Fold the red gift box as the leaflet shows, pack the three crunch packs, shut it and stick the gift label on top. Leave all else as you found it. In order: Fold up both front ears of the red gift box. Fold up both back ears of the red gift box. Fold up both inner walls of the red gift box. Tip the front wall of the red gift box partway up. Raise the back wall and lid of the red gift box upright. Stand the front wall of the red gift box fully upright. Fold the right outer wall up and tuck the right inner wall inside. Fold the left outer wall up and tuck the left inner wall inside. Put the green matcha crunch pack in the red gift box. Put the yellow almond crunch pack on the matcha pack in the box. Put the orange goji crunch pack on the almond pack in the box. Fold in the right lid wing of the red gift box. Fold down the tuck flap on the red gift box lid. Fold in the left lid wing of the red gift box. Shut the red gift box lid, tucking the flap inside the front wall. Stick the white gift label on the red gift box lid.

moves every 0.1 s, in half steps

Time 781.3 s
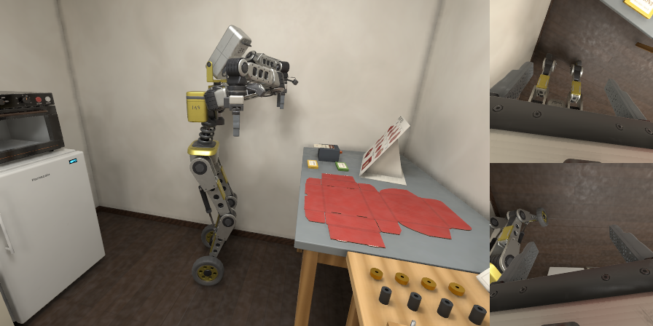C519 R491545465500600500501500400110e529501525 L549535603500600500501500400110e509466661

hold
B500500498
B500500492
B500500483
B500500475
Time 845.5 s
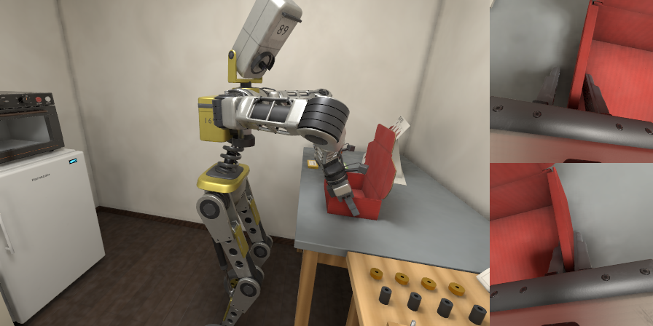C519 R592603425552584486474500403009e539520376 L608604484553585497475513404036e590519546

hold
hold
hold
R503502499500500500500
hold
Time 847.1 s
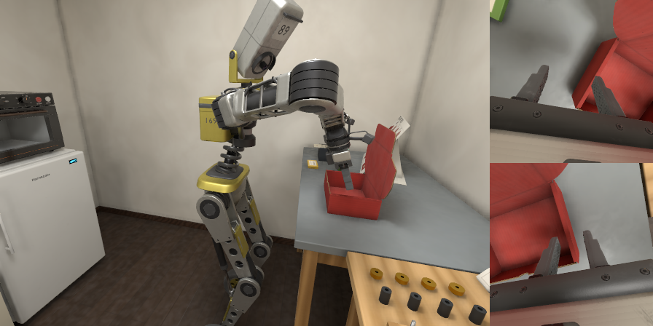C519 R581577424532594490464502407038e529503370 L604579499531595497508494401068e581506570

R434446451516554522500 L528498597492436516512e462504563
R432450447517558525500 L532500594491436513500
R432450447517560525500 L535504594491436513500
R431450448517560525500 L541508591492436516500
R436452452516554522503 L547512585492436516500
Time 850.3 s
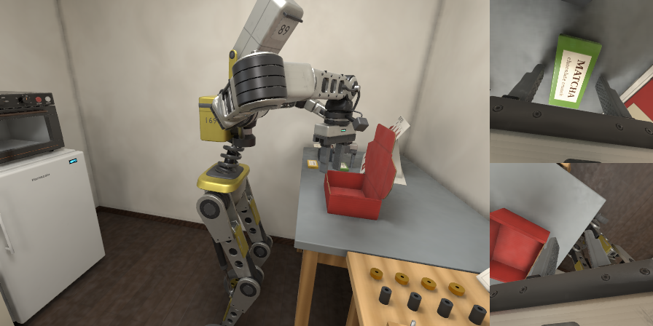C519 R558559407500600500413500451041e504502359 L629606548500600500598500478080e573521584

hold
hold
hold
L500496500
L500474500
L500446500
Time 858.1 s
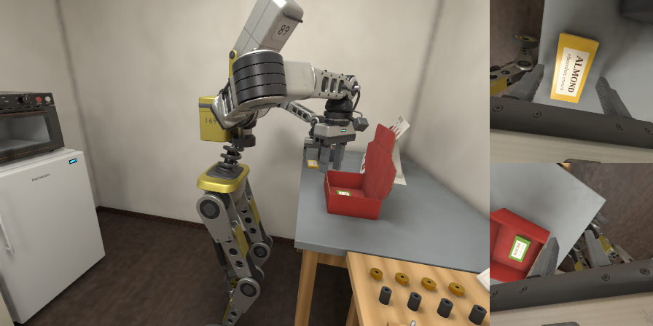C519 R558559407500600500413500451041e504501359 L592603555500600500598500479080e545523604

L500524500
L500514500
L500508500
L500502500
hold
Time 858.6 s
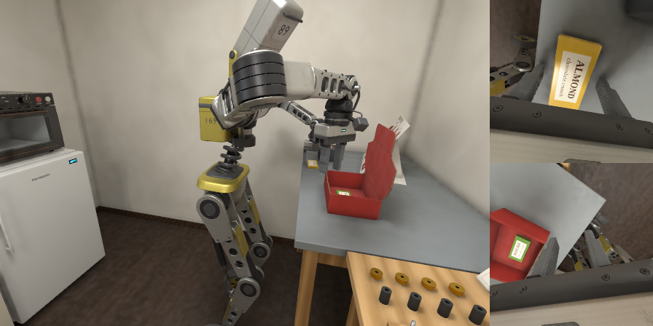C519 R558559407500600500413500451041e504501359 L592606555500600500598500480080e546523604

L501498498500500500463
L500500500
hold
hold
L500496500
L500472500
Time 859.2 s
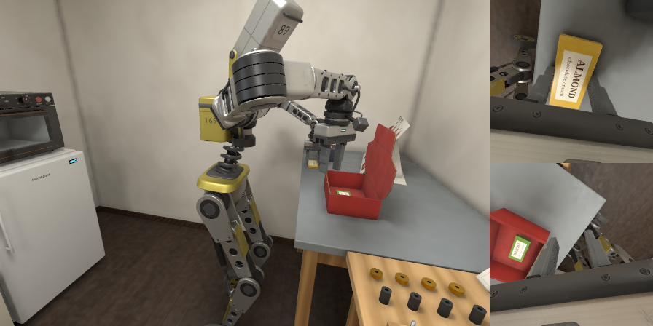C519 R558559407500600500413500451041e504501359 L592606555500600500598500480051e546523604

L500446500
L498434499
L500438500
L500462500
hold
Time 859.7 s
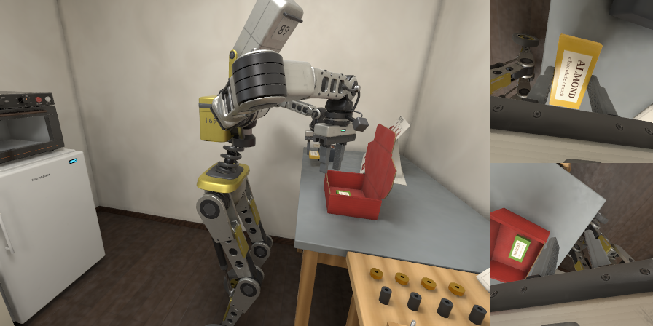C519 R558559407500600500413500451041e504501359 L592591555500600500598500480051e542523606

hold
hold
L502458494
L501420484
L499428457
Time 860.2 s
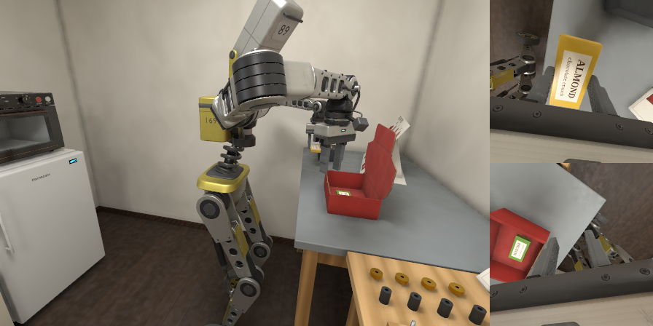C519 R558559407500600500413500451041e504501359 L592581552500600500598500480051e542522606

L499460428
L502484404500502500500
L501496391
L499500387500502500500e592468435
L499500387e589464421
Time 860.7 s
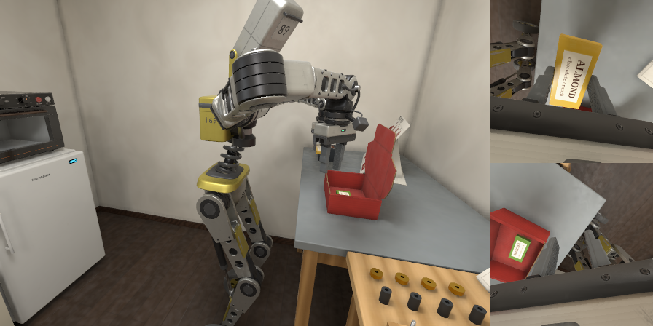C519 R558559407500600500413500451041e504501359 L592578526500600501598500478051e563515594

L499500387
L500500388498502499500
L500500388
L501500387
L499500387497502501500
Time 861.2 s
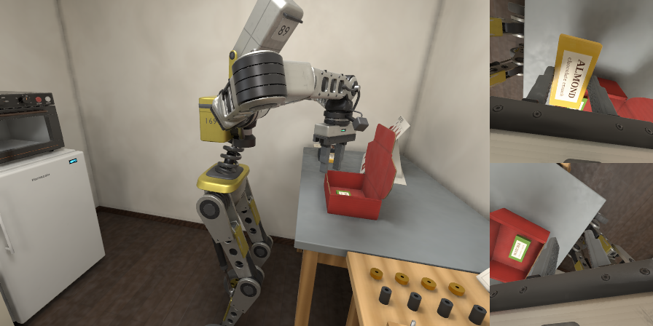C519 R558559407500600500413500451041e504501359 L592578498500600501597500477051e582509568

L499500387e539492392
L500500388500502500500
L500500388
L500502388498502499500
L502508394
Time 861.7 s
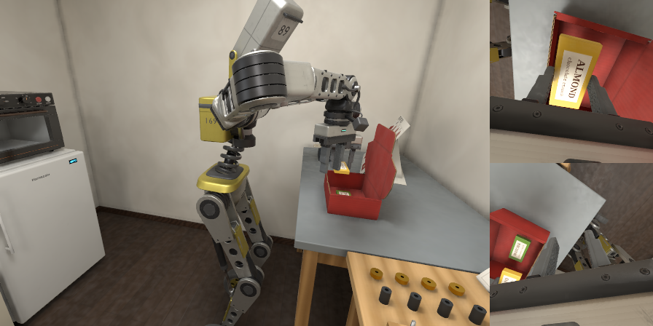C519 R558559407500600500413500451041e504501359 L592578465500600500597500476051e590509539

L505530418498502499500
L510558444
L515586474
L517598492
L512578500
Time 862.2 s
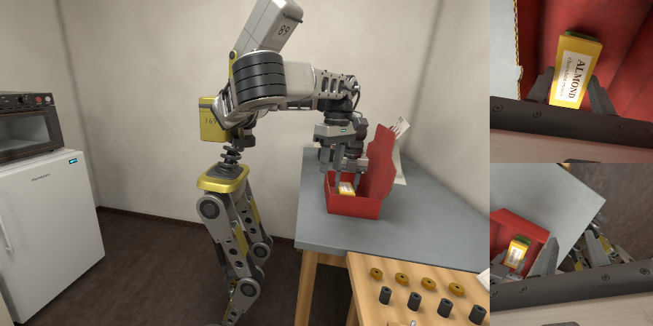C519 R558559407500600500413500451041e504501359 L594598455500600500597500475051e590520524

L506546502
L502518501
L499504502500500500517
L499500502
hold
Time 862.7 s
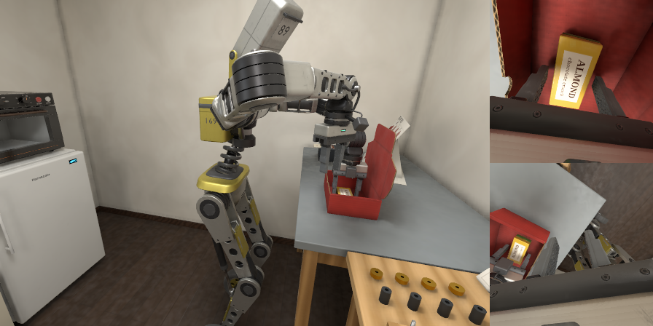C519 R558559407500600500413500451041e504501359 L594601455500600500597500475068e590523523

hold
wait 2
L492456502e500466507
L485412505
L485398512
L488414526500496500503
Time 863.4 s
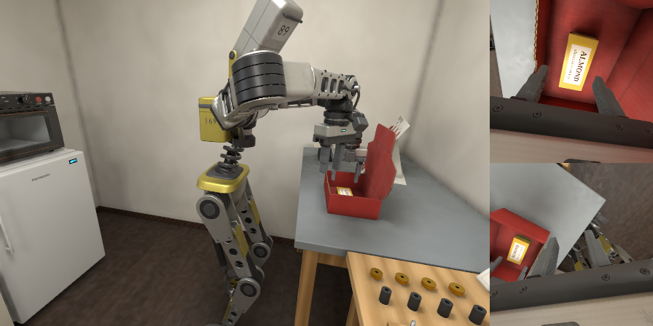C519 R558559407500600500413500451041e504501359 L592585457500600500597500475069e590514526

L498444551498484499500
L508472576498470496500
L514492597498464496500
L516500605498462496505
L517504606495462497500
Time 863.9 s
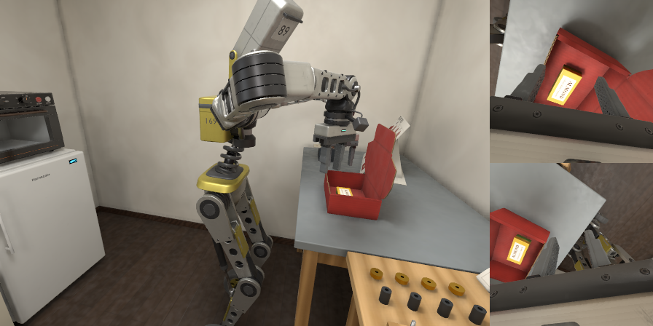C519 R558559407500600500413500451041e504501359 L594579480504600497600496504076e589508548

L517506606495462497500e471496605
L516504608498462496500
L516504608498462496505
L516504608498462496500
L519504607498462496500
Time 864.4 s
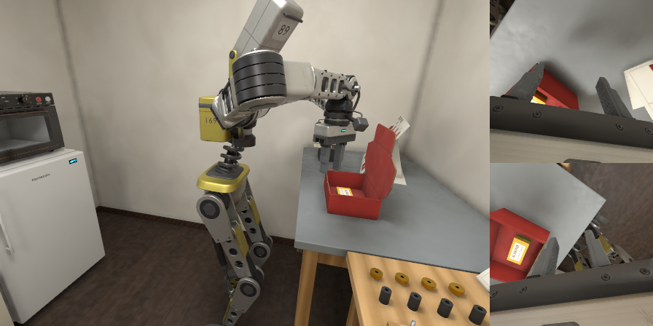C519 R558559407500600500413500451041e504501359 L599580508509599495592493539081e577510577

L519504607498462496500
L520504606496462495504
L526504604496462495500
L530504605498462496500
L537504602498462496500
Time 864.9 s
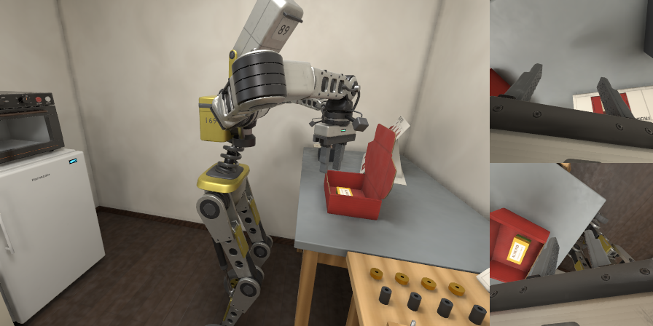C519 R558559407500600500413500451041e504501359 L606581537515599496572492569085e559516597

L542504601498462496500
L548502600496462495500
L549502598496462495500
L549502598498462496500
L550502599498462496500
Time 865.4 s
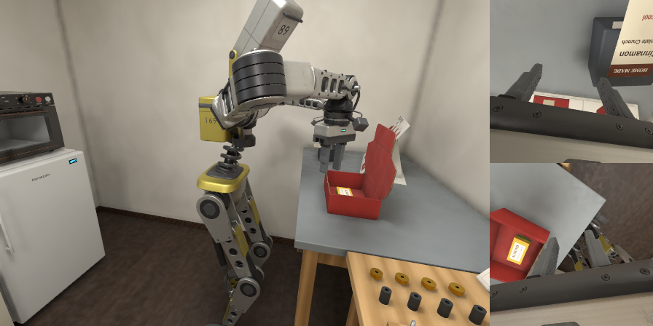C519 R558559407500600500413500451041e504501359 L618582564519598499543493590085e548520603

L550504599496460495500
L549504598497460493500
L549502598497462493500
L549502598496462495500e513492494
Re499494502 L549502598496462495500e521488490
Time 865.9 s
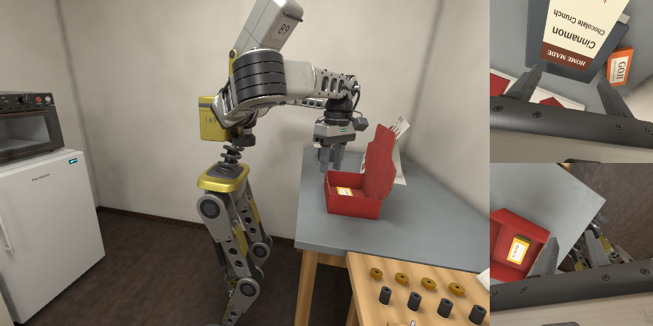C519 R558559407500600500413500451041e504501359 L631583590523597502508496600085e548520603

L549504598499462494500
L550502599499462494500
L548502595496462495500
L545502589496464495500
L541502581498468496500
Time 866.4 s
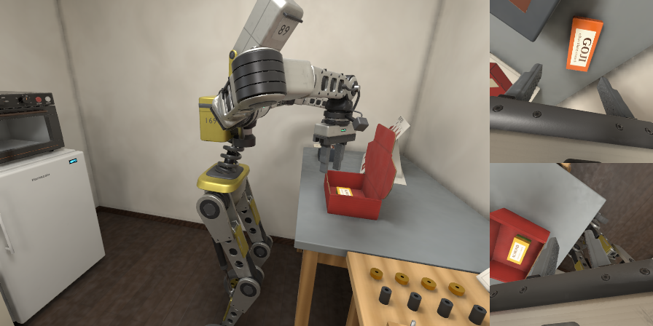C519 R558559407500600500413500451041e504500359 L644583616525596507473500596085e559519597

L532502561499476497500
L517502530
L506500506501498498500
hold
hold
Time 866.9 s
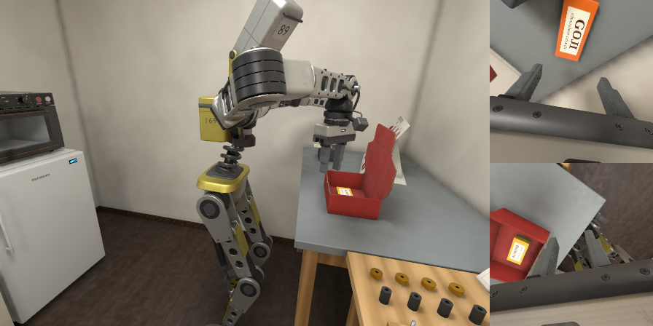C519 R558559407500600500413500451041e504500359 L647583622526596509466500594085e566521592

L498534499
L495566497500504500500
L492578497
L494572498500504500500
L497556498
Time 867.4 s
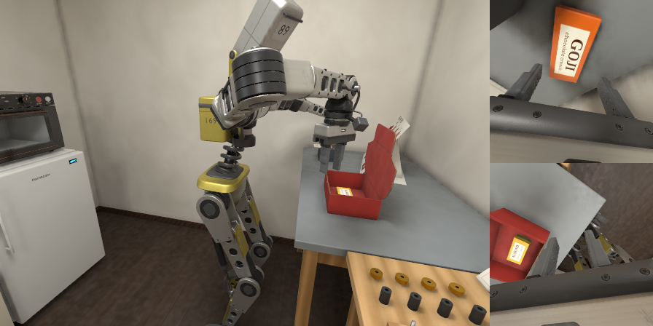C519 R558559407500600500413500451041e504500359 L645600621526596509468500595085e566527591

L499538497
L500524500
L500516500
L501508498
hold
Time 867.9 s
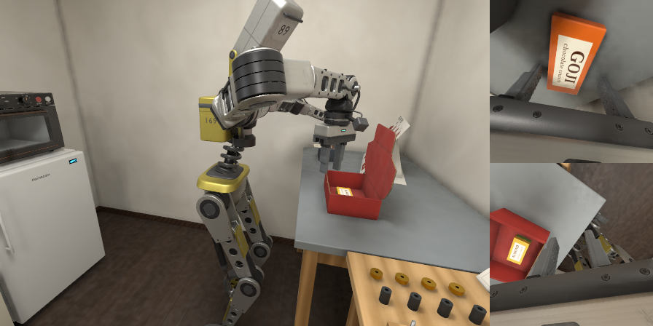C519 R558559407500600500413500451041e504500359 L645605621526596508468500595085e568530589

hold
L499500502500500500479
hold
hold
L500500500
L500500500500500500479
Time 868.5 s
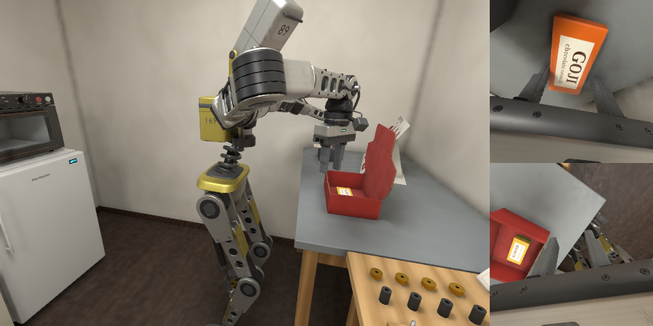C519 R558559407500600500413500451041e504500359 L645605621526596508468500595064e568530589

hold
hold
hold
L500496500
L500472500
L500446500
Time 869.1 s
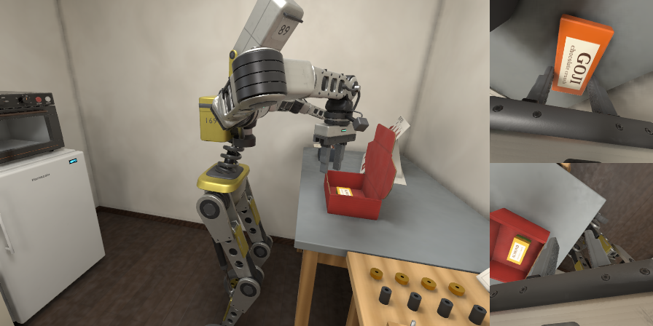C519 R558559407500600500413500451041e504500359 L645601621526596509468500595051e567529590

L501434498
L500438500
L500462500
L500486500
hold
hold
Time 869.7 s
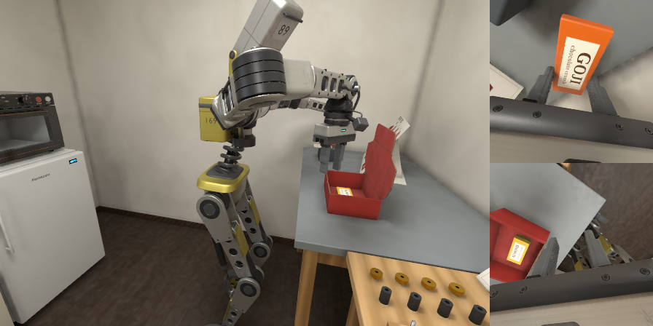C519 R558559407500600500413500451041e504500359 L645591621526596508468500595051e565523593

L499458494
L495420485500502500500
L487426458500514500500e459466526
L477460428500528500500
L472486406500536500500
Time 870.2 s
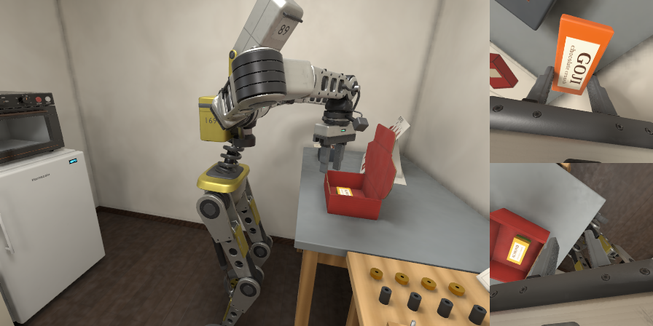C519 R558559407500600500413500451041e504500359 L644578615527596507475500597051e557518598

L468496394499538502500
L466500390499540502500
L465500387500540500500
L464502389499540502500
L464502389499540502500
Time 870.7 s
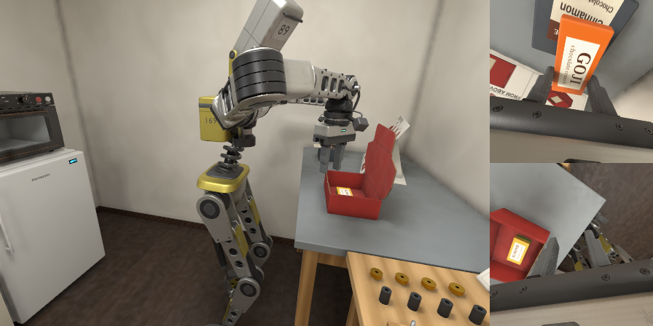C519 R558559407500600500413500451041e504500359 L634577584527596497514499599051e549519603

L467502388497540501500
L467502388497540501500
L464500389499540502500e515490491
Re499506497 L464500389500540500500e522486488
L464500389500540500500e527484484
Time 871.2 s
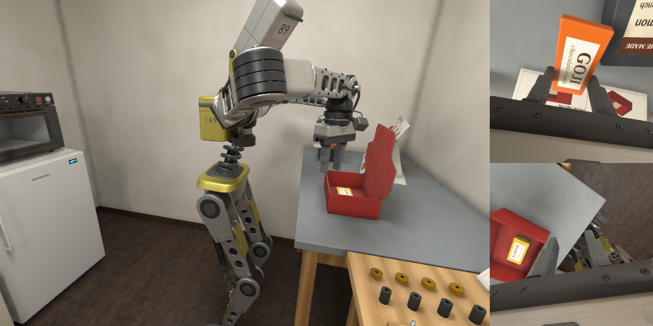C519 R558559407500600500413500451041e504501359 L625577554524596487549500587051e552518601

L464500389499540502500
L465500392499540502500
L465500392498540499500
L463500391500538500500
L463500391500538500500
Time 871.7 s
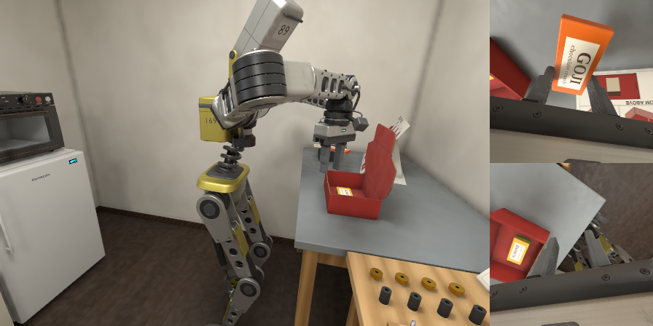C519 R558559407500600500413500451041e504501359 L615577524518596479578499563051e563514593

L465502392499540502500e555482447
L465500392497540501500e554476438
L463500391500540500500e555480429
L463500391500540500500
L465498392499538502500
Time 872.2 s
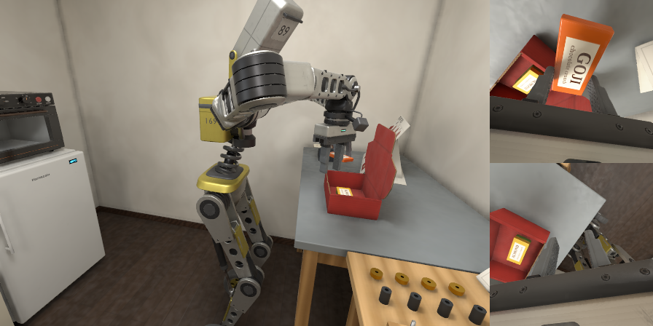C519 R558559407500600500413500451041e504501359 L605578495508596474595500530051e578510576

L464500394497538501500
L464500394498540499500
L464500394500540500500e534496406
L462498392500538500500e528496401
L466502395498538499500e521504401
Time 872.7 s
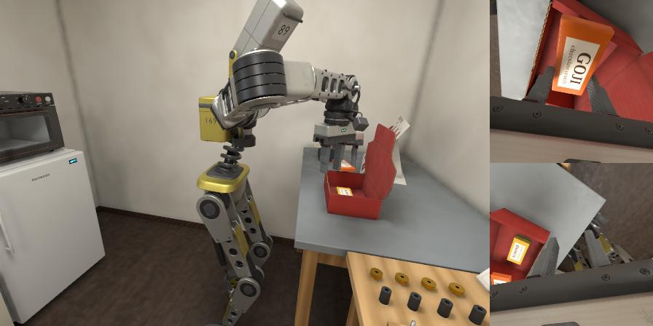C519 R558559407500600500413500451041e504501359 L596578466498596473600500494051e588509551

L473518409498534499500
L483538430500526500500
L498568458500514500500
L512588481
L512574496498500499500
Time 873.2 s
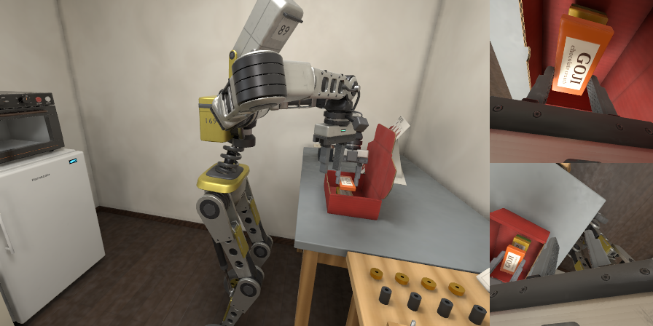C519 R558559407500600500413500451041e504501359 L592589450493596474597501475051e591518533

L504544500
L502518501
L499506502500500500517
hold
hold
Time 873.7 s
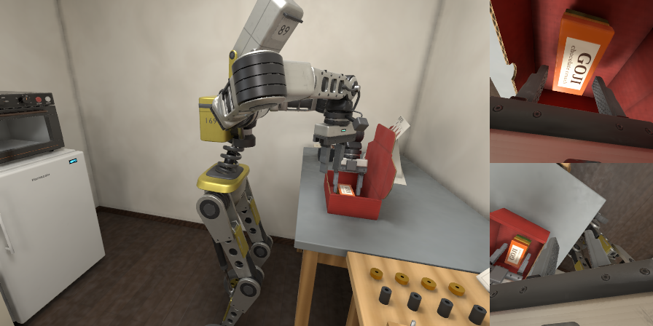C519 R558559407500600500413500451041e504501359 L593597450493596473597500475068e591522533

hold
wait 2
R526490505509514501490 L492456502
R551478506519530500481 L485412505500500500497
R561474508522536500500 L486394510
R560474510521534501491 L493398515503502499494e493440519
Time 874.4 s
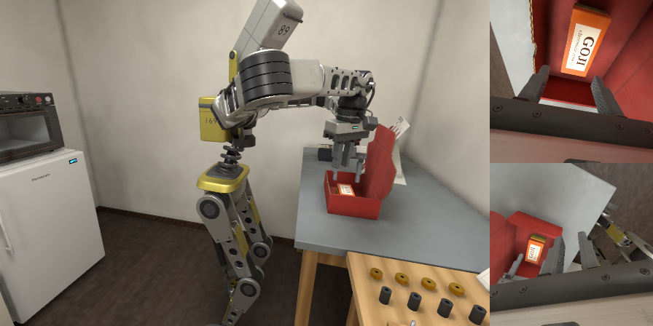C519 R567555408501599510406504467022e508501360 L591582451493596473597500475065e591514536

R562474511521534501500 L505398522506504499500
R561476508522536500495 L514398526506504499494
R562478507522534500500 L519398529506504499500
R565478506519532500494e529492514 L521400530507506497493
R566482504516530501500e534492517 L521400530507506497500
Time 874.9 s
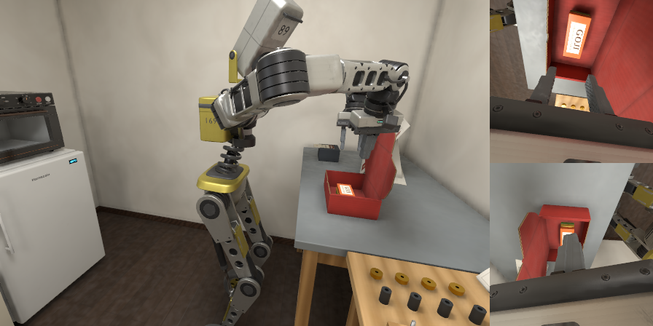C519 R583549410505596528400506499000e516500363 L594555458494597478596499471046e587500542

R565486502513526501500e533492519 L522402528507506497494
R565494499511520502500e541500522 L528408523507506497500
R567500496506516502500e548502526 L536418514506504499500
R568504494503514502500 L554440494504498500500
R569506492502512504500 L573462475502492501500
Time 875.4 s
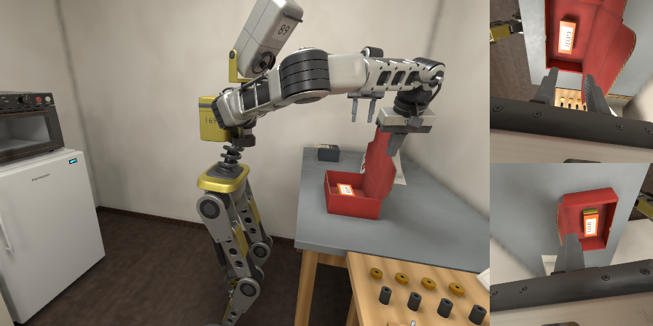C519 R601547410509593535402503518000e527499370 L604532462495598483595499468040e584491539

R568506491503512502500 L584480461502490501500
R564506493503512502500 L585488457502490501500
R541504495 L557494470500492500500
R516502498500502500500 L522500488
L506500499
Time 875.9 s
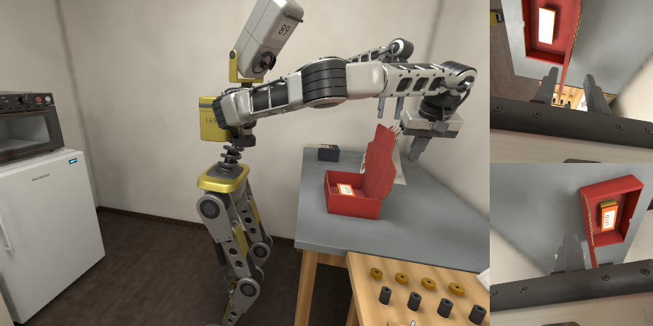C519 R614549408509593536403500525000e538502378 L620528455495598483597501475040e584493522

R499498502 L500500500501500498500
hold
L501502498
R498518499 L497520501
R497540498 L494544501
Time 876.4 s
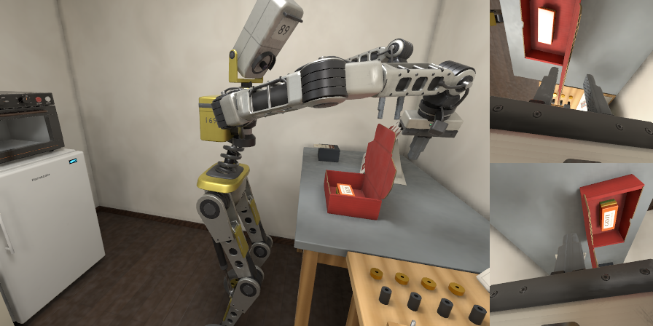C519 R614550408510593536403500525000e538502377 L620530455496599483597500475040e584493522

R497556498e497518491 L493560503
R496558500e498518492 L493560503
R496554500500502500500e497520491 L493540503
R494554498e497522491
R497536498e499516494 L500502500
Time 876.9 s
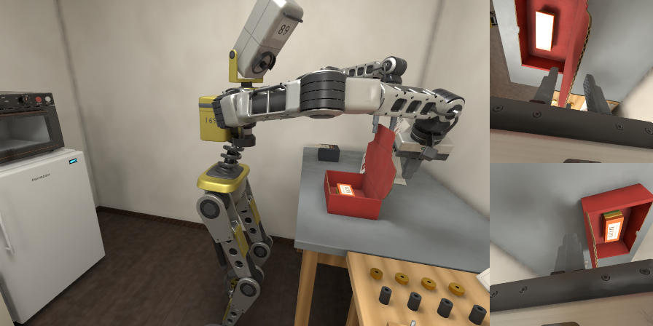C519 R613564408510593536403500526000e537508375 L618541455496599483597500475040e586498527

R498516499e501506498
hold
L500500500500502500460
hold
hold
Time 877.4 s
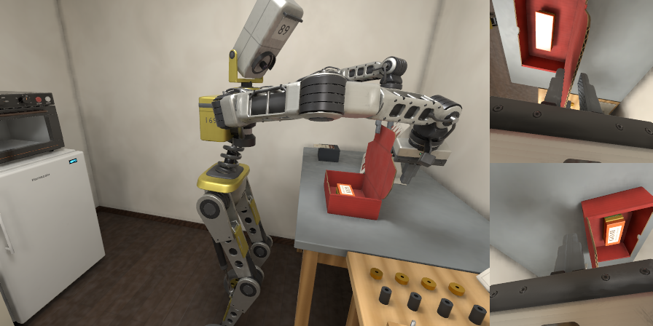C519 R613567408510593536403500526000e537508375 L618542455495599483597500474007e586498527

hold
L500498500
R484500502
R465500503503500499510
R464498508508500498507
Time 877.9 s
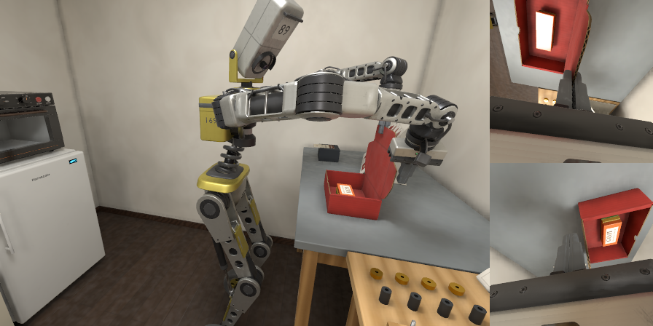C519 R609567408510593536403500526010e534508372 L618542455495599484597501474002e586498527

R475498513511500498511
R483500522511500498500
R488502530511500498527
R492500538514498497500
R496500543514498497511
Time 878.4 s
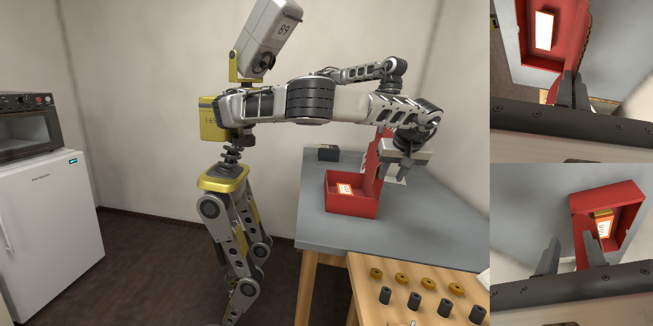C519 R605566414512588546403500526036e529510368 L618541456495599484596501473002e586498527

R502500549514500497500
R504502550515500495507e505506503
R511502545515500495500
R517500540515500495489
R522498533515502495500
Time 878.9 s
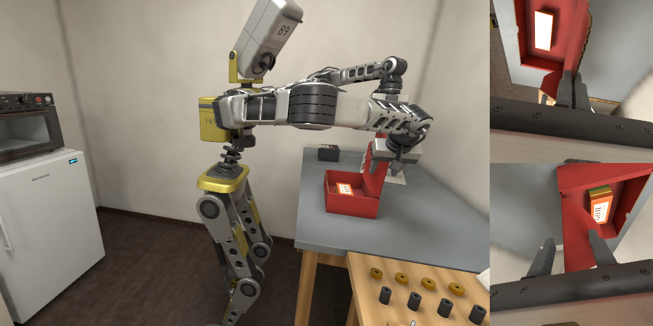C519 R607566426515581557403500525042e531513369 L619541456495599484596500474002e586498527

R520500525514502497481
R515500517508500498500
R512500510
R510500506501500498500
R505500503
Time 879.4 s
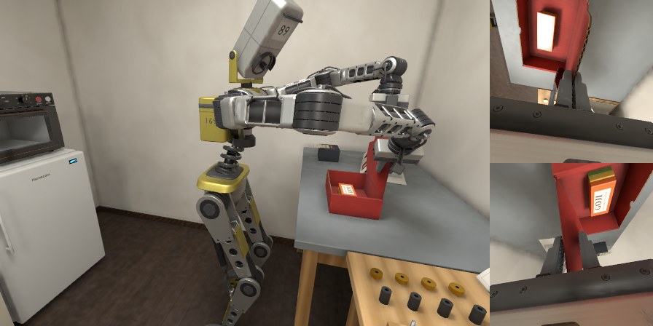C519 R610566430516577562403500525024e534515371 L619541455496599484597500474002e586498527

hold
R500500500500502500476
hold
R498500499500500500500
hold
